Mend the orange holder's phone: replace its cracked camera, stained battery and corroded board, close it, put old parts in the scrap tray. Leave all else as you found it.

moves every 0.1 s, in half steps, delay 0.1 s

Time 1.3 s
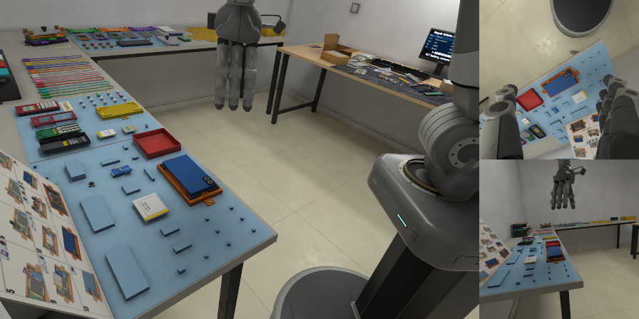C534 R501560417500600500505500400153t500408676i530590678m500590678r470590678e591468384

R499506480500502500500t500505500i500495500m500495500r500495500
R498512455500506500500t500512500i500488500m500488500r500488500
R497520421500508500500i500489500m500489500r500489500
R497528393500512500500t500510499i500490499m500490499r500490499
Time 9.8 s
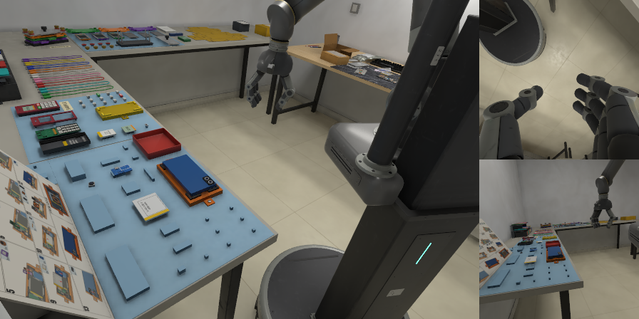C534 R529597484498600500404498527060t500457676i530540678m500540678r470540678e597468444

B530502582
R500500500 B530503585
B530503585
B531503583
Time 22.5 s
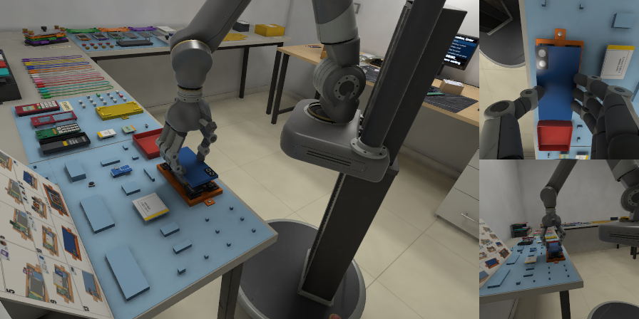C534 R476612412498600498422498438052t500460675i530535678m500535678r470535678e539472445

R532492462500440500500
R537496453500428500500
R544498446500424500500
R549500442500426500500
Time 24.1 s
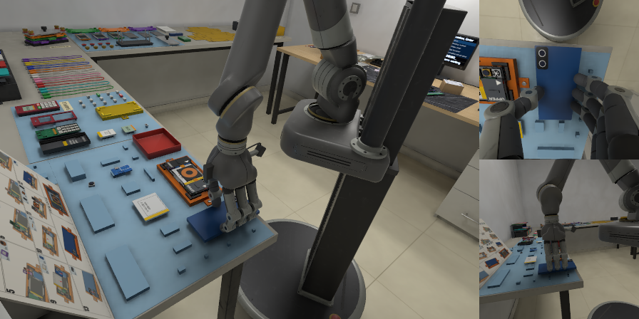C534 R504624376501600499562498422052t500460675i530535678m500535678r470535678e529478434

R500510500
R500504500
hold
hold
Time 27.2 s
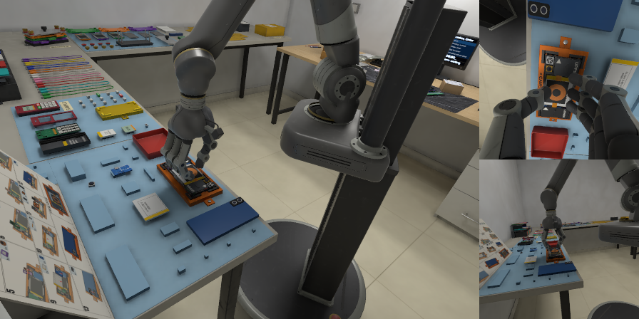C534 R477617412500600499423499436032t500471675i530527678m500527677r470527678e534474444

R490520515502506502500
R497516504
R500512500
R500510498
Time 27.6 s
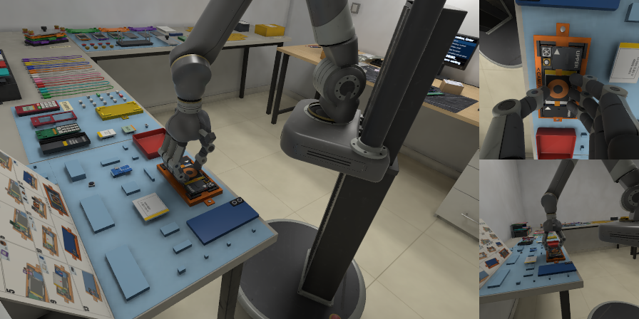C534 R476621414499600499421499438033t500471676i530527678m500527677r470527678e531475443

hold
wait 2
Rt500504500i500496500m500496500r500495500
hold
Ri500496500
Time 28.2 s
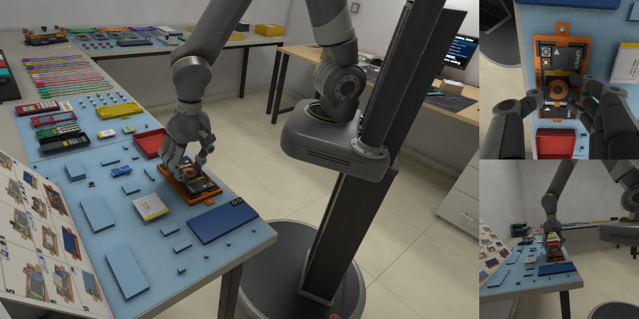C534 R476621414499600500421499438032t500471676i530526678m500526678r470526678e531475443

Rt500505500i500495500m500496501r500495500
Rr500495500
Rt500505500i500495500m500500501r500494500
R502506500t500505500i500499500m500501500r500499500
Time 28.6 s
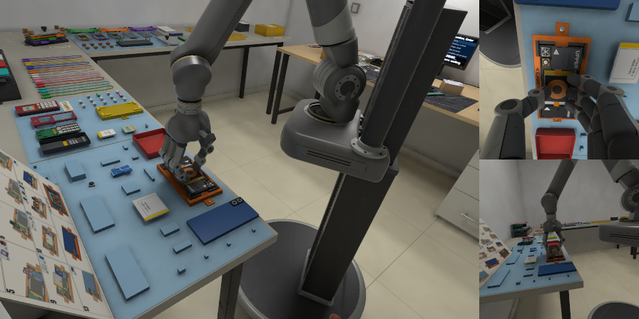C534 R476621414499600500421499438026t500474676i530523679m500523679r470523679e531475443

Rt500505499i500497499m500496499r500496499
Rt500513495i500492497m500492497r500492497
Rt500521491i500488496m500487496r500487495
Rt500524490i500486495m500486495r500486495
R502504500
R502502500
hold
R502500500
R502498500
R502496500
hold
R502494500
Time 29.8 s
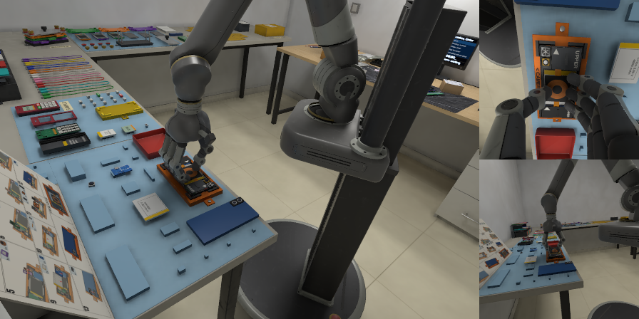C534 R476621414499600499421499438025t500474676i530523678m500523678r470523679e532475443

R502496500
R502492500
R502488500
R500484500
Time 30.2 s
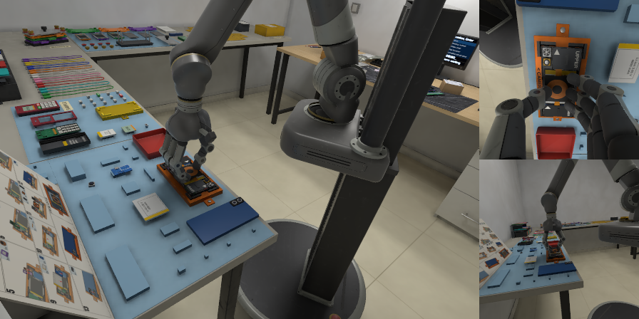C534 R476619414499600499421499438025t500474676i530523678m500523678r470523679e533474444

R500480500
R500482502
hold
hold
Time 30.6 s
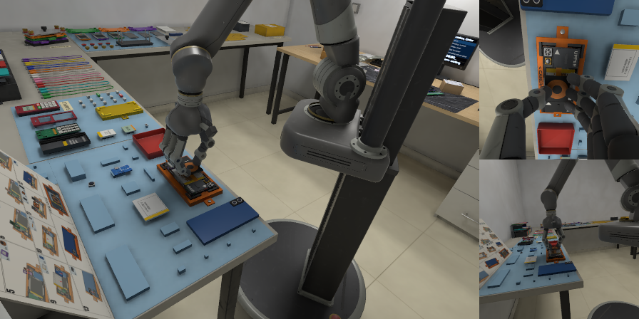C534 R476616414499600499421499438025t500474676i530523678m500523678r470523679e536473444

hold
R498488486
R497478467
R495482437
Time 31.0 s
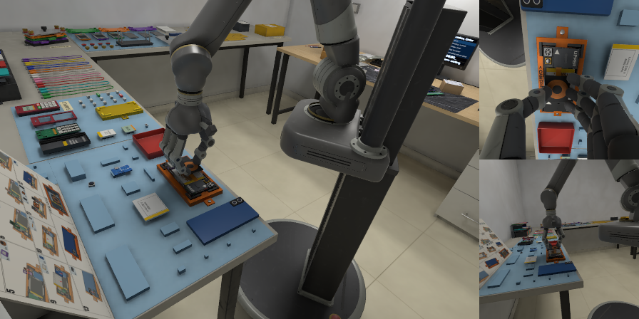C534 R476614412499600499421499438025t500474676i530523678m500523678r470523679e536473444

R495492408
R492498396
R493498394
R494500396
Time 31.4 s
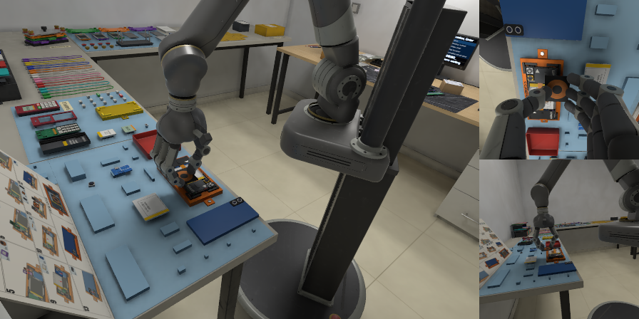C534 R474612392499600500421499438025t500474676i530523678m500523678r470523679e531476435

R494504396
R494518402
R494532416
R495542449
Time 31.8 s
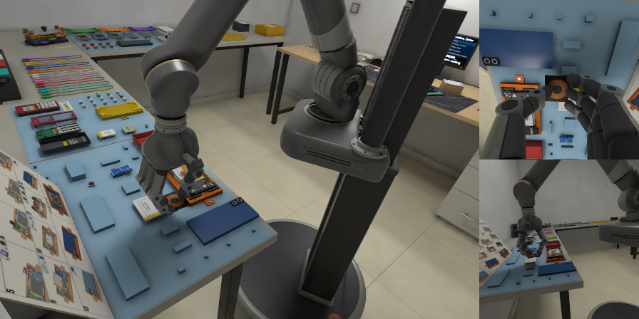C534 R472615370499600500421500438025t500474676i530523678m500523678r470523679e524484424

R499544478
R501536496
R500524502
R500514502
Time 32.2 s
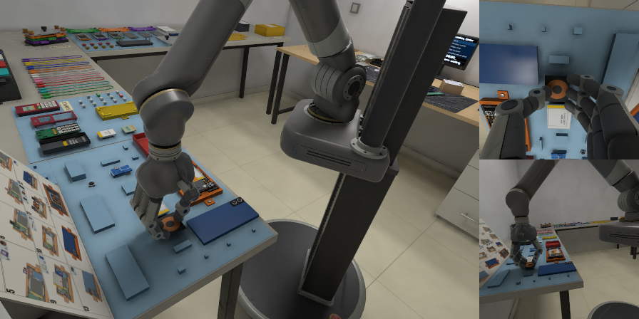C534 R471623365499600500421499438025t500474676i530523678m500523678r470523679e520488420

R502508502
R500504500
R500502500
hold
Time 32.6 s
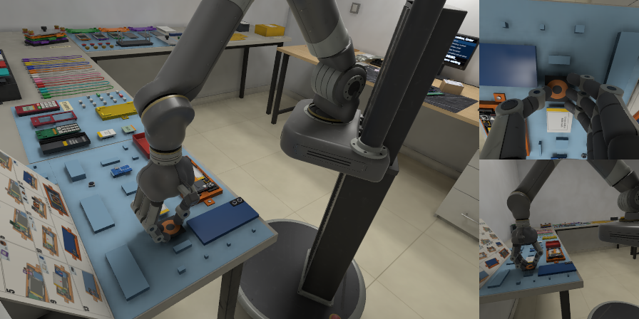C534 R472625365499600499421499438025t500474676i530523678m500523678r470523679e520488420

hold
Rt500521491i500488496m500488496r500488495
R500500500t500512496i500495498m500495498r500494498
R500498500t500500499i500502499m500502499r500502499
R500496500t500496500i500505500m500505500r500505500
R500490500t500495500i500505500m500505500r500505500
R500486500r500504500
R500484500t500498500
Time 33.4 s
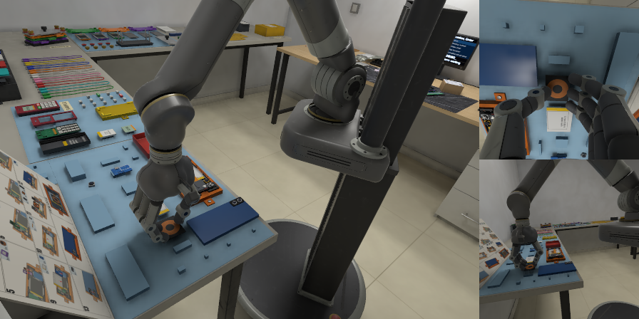C534 R471623365499600499421499438033t500471676i530527678m500527678r470527678e521487421

R502480502
R503470508
R505460519
R513462540r500499500
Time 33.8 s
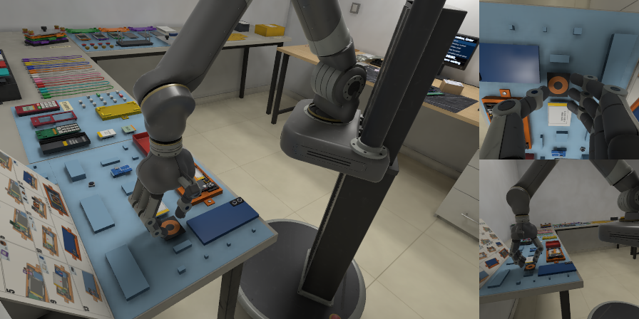C534 R472618367499600499421499438035t500470676i530528678m500528678r470528678e524484424

R516472557500500498500
R515484551
R510492532502500498500
R504498513
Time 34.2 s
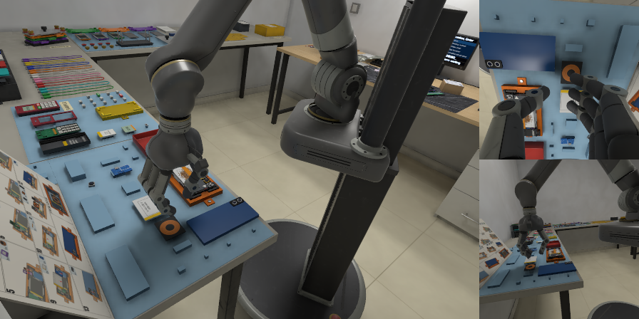C534 R475613377499600499421499438035t500470676i530528678m500528678r470527678e529479430

hold
hold
hold
Rr500501500
Rt500491504i500513503m500509503r500514503
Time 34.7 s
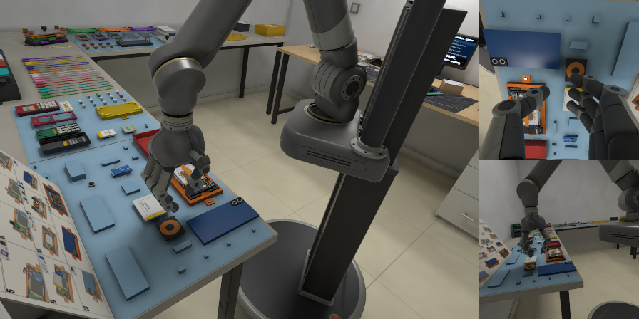C534 R476612378500600500422500438035t500470676i530528678m500528678r470527678e529479430

Rt500471507i500545504m500529506r500545504
Rt500451504i500577491m500549503r500577491
Rt500447497i500572482m500549497r500573482
Rm500535494r500546481
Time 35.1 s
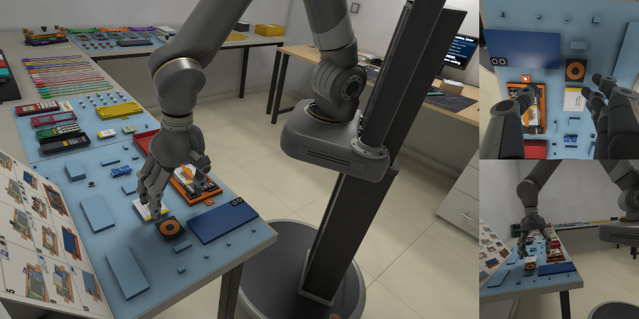C534 R476613378500600500422500438121t500429682i530598675m500573683r470598675e529479430

Rt500479494r500518489
Rt500490496i500515489r500513489
Rt500495498r500510492
Rt500502499m500497500
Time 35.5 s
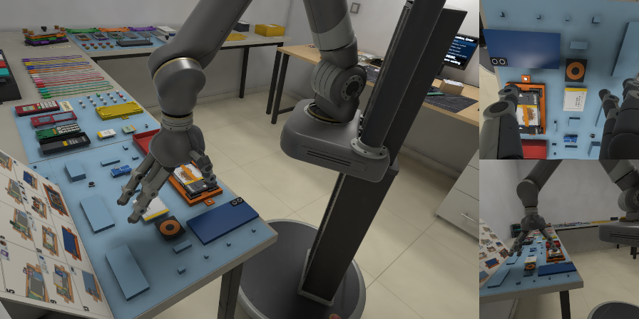C534 R476613378500600500422500438153t500408676i530622659m500590678r470621659e529479430

R500498500t500511500m500489500
R500496500
R502494502t500510499m500490499
R503492507t500508499m500490499
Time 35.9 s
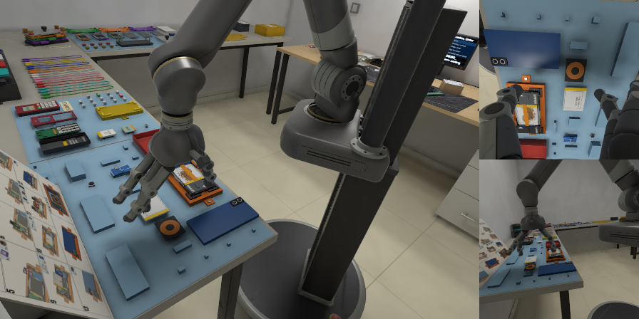C534 R476612378500600500422500438135t500420677i530625657m500578679r470624657e530479430

R502494512t500507499m500490499
R504494515t500506500m500489500
R505494519t500506500m500488500
R505496523t500507500m500487500
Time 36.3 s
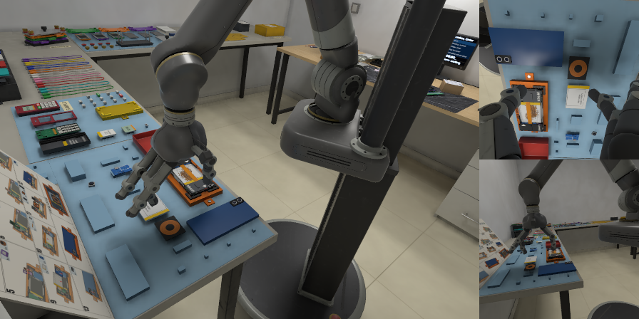C534 R477610381500600500421500438114t500427676i530625657m500564678r470624657e532477432

R507498525t500508499m500488500
R506498527t500508499m500488500
R508498527498500502500t500508499m500488496
R508498527t500509500m500488491
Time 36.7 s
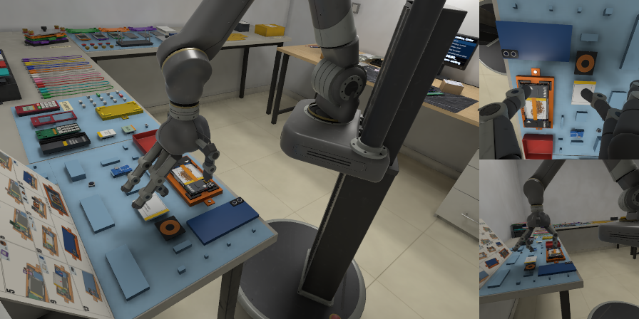C534 R478610387499600499422499438090t500436676i530625657m500549677r470624657e534475435

R508498527t500510500m500487485
R508500529t500510500m500488486
R508504529t500510500m500489491
R506504527t500512494m500490497
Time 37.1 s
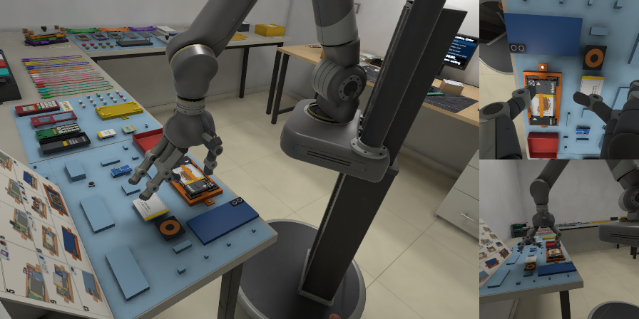C534 R480610393499600499422498438062t500447676i530625657m500532661r470624657e537473438

R509508525t500512489m500490499
R507512525t500512485m500488500
R507516523t500512487m500495500
R505518519500500502500t500510492m500495500
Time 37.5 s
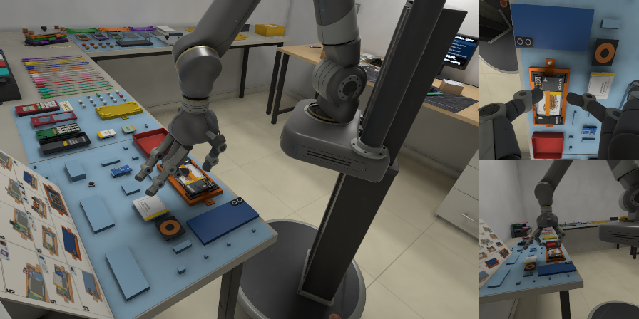C534 R482613398499600499422499438034t500463661i530625657m500520660r470624657e538473439

R504522515t500507497m500497500
R504524513500500500500t500506500
R503522508t500505501
R501520504t500508500
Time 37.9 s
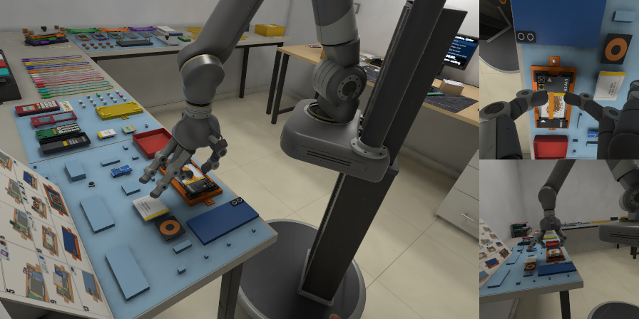C534 R482618401498600499422498438023t500471658i530625657m500518660r470624657e536474439

R502518502
R500518502t500506500
R500514502t500504500
R500512500t500504500
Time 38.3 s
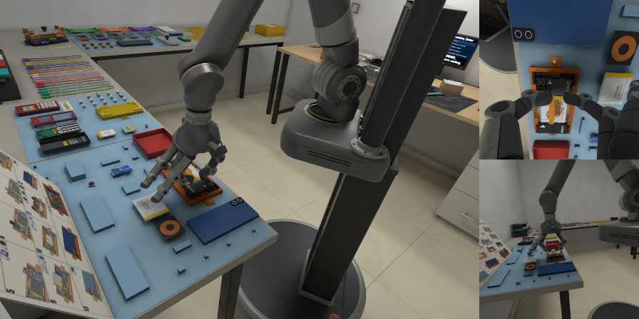C534 R483622401499600499422498438017t500478658i530625657m500518660r470624657e533475438

R500508500t500502498i500498501m500494497r500498501
R500508500t500502500i500500499m500499500r500500499
R500512500t500501500i500501499r500501499
R500514500
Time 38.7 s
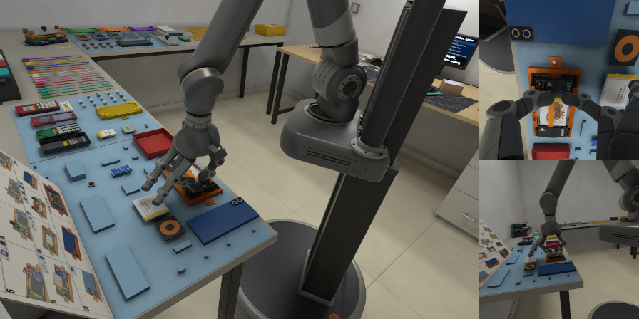C534 R483624401498600499422498438012t500480658i530624657m500515660r470624657e531476438

R500512500
R500508500m500501500
R500504500
hold
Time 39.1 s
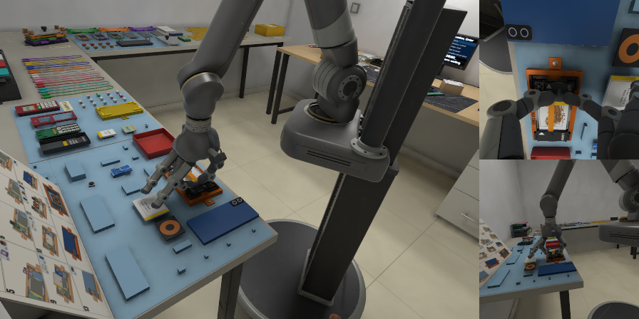C534 R483626401498600499422498438013t500481658i530625656m500517660r470625657e530477437

hold
Rt500505500m500495500
hold
Rm500495500
R500502500t500504500m500495500
Rm500495500
